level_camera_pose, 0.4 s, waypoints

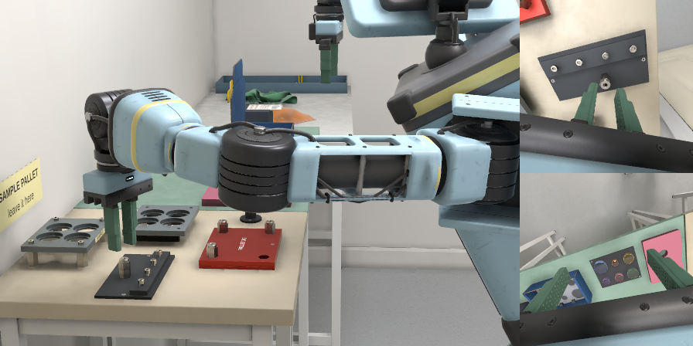R 152 264 1806, 0 100 0, -22 0 -98, 110. L -230 441 1221, 0 100 0, -54 0 -84, 25. Base. Camera 511, 0 26 96, 100 2 0
R538566702500600500478500402110 L443610555500600500446500416025 B500500500

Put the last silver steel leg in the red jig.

L443620556500600500447500415025
